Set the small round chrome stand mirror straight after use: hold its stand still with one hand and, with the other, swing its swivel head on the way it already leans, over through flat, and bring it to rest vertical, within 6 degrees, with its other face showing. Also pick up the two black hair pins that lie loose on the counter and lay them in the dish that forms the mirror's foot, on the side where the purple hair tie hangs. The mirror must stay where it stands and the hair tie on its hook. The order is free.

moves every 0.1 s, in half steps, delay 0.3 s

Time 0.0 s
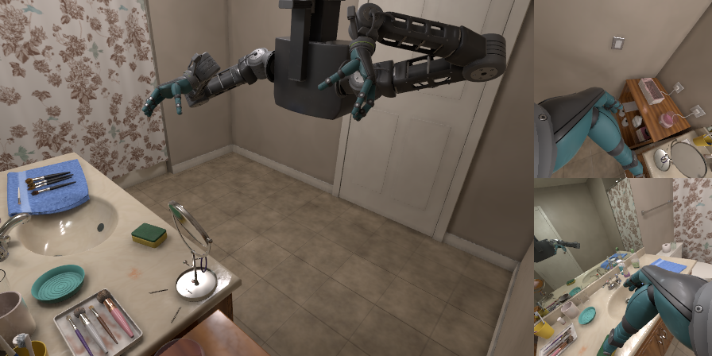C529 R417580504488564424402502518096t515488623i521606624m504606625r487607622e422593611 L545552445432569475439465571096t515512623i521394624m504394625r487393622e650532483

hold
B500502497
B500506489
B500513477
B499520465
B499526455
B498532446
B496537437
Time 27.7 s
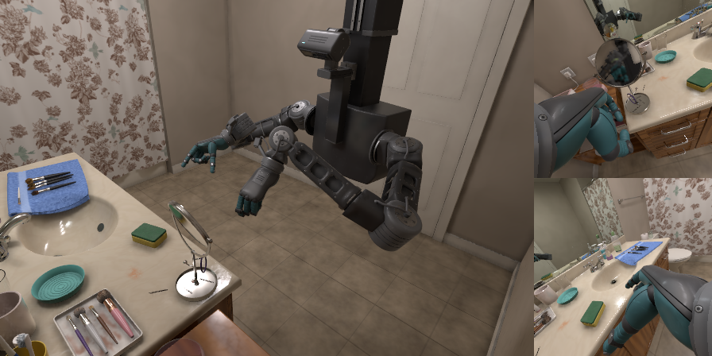C529 R443628499472564429407502538072t515488623i515605624m506544575r490540566e470641602 L490632437489599509555498584008t526467609i517429613m506457579r490460568e582621410

Lt496456471i508475486r495412496
Lt488474483i505491492
Lt490489493i502494494r500488490
Lt495497499i501495495r499493494
Lr499495495
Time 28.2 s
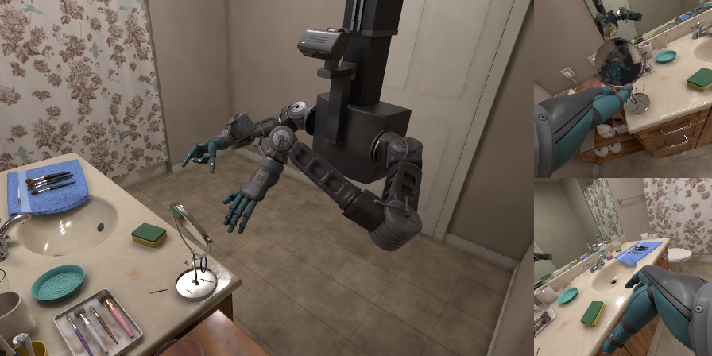C529 R443628499472564429407502538072t515488623i515605624m506544575r490540566e470641602 L490632437489599509555498583029t561399576i526361602m504348604r483362604e582621410

hold
Lr500498497
Lr500498497
hold
hold
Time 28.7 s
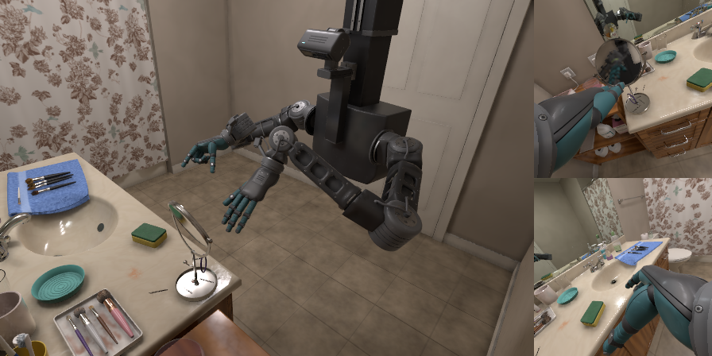C529 R443628499472564429407502538072t515488623i515605624m506544575r490540566e470641602 L490632437489599509555498583030t556396575i527356597m504347602r483358601e582621410

hold
Lr500497497
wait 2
R502504491503494500500t500506502i500488502 L491486498499504499500r500498497
R506510478504486501500t500512502i500483502 L480470496496510496500
R508514464507478501500t500511501i500484501 L467450492491516495500r500500499
R509520454511472502500t500511500i500489500 L460438488488518492500r500501501
R511522448513466503500t500509500i500489500 L454432489488520492500
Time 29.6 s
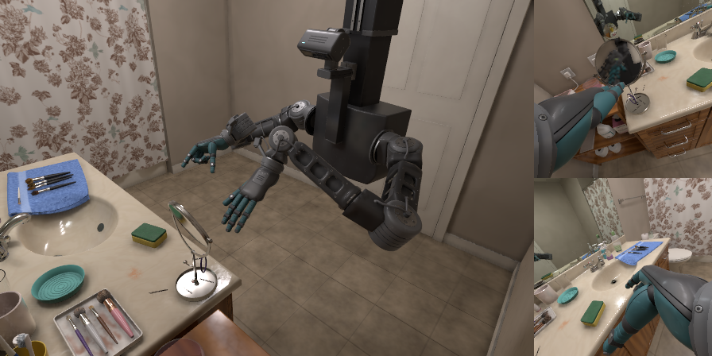C529 R443629498474565429406501535066t515490624i515599625m506544575r490540566e470642602 L489630436489599509557499582030t556396575i527356597m504347602r483354597e580619410

R512524447513464503500t500510500i500488500 L454434489487520494500
R512524447512464505500t500511500i500489500 L464446492490518496500
R514524445512466505500t500509500i500488500 L476460494493512496500
R514524445510466506500t500509500i500488500e494494476 L488478495496506499500
R512524444510464506500t500509500i500494500
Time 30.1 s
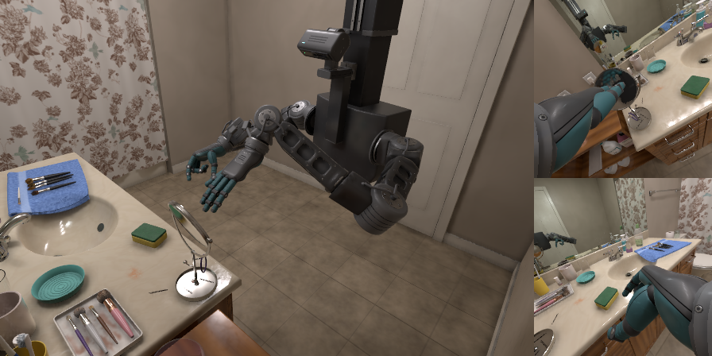C529 R446635485492572431400497508038t515507625i515578626m506544575r490540566e469642597 L478614433497600500570503572030t556396575i527356597m504347602r483355597e570608415

R514524445510464509500t500510500i500494500
R515524444510464509500t500511500
R515524444508466509500t500503499i500494499
R514522445508466509500t501513496i502485495m500500497r500500498
R514524445508464509500t500504499i500497499m500500499r500500499
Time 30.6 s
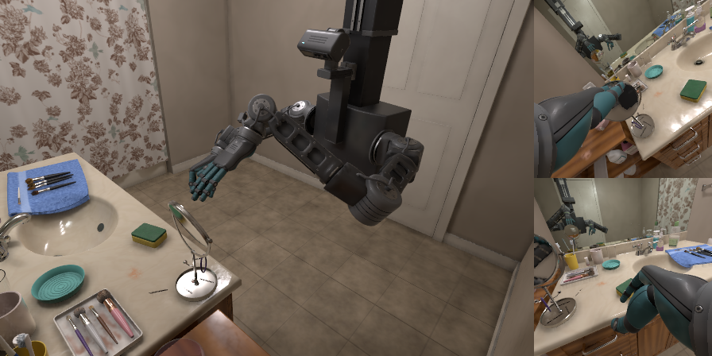C529 R450641471508579439403491476018t515522625i515566626m506544575r490540566e468641590 L476610433498600497573504569030t556396575i527356597m504347602r483355597e568606416

R515524444506464511500t500512497i501492497m500500498r500500498
R515524444505466512500t501516496i502489496m500500497r500500497
R515526444505466512500t500498502i499507502m500500501r500500501
R515524444504466514500
R515524444504464514500t499491503m500500502e500486457
